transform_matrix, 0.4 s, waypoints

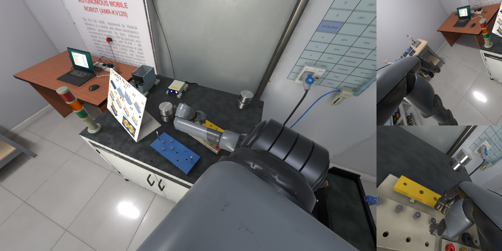R 453 -519 58, -1 -3 -100, -19 -98 3, 30, tips 17 24 123, 26 70 125, 6 72 124, -13 41 67. L 428 391 635, 0 0 -100, -100 0 0, 96, tips 17 13 122, 29 -106 123, 6 -107 125, -18 -107 121. Base. Head -47 51. Camera 101 -56 754, 43 -46 -78, -73 -68 0
right matrix: 0.982 -0.188 -0.009 0.453 -0.188 -0.982 -0.028 -0.519 -0.004 0.029 -1.000 0.058; gripper: 0.030; thumb: 0.017 0.024 0.123; index: 0.026 0.070 0.125; middle: 0.006 0.072 0.124; ring: -0.013 0.041 0.067
left matrix: 0.000 -1.000 0.000 0.428 -1.000 0.000 0.000 0.391 0.000 0.000 -1.000 0.635; gripper: 0.096; thumb: 0.017 0.013 0.122; index: 0.029 -0.106 0.123; middle: 0.006 -0.107 0.125; ring: -0.018 -0.107 0.121
base: 0.000 0.000 0.000
head: -0.820 0.891

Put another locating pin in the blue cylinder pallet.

right matrix: 0.982 -0.187 -0.009 0.452 -0.187 -0.982 -0.028 -0.519 -0.004 0.029 -1.000 0.051; gripper: 0.023; thumb: 0.017 0.027 0.123; index: 0.026 0.066 0.125; middle: 0.006 0.068 0.124; ring: -0.013 0.040 0.067
left matrix: 0.000 -1.000 0.000 0.429 -1.000 0.000 0.000 0.392 0.000 0.000 -1.000 0.634
head: -0.821 0.889
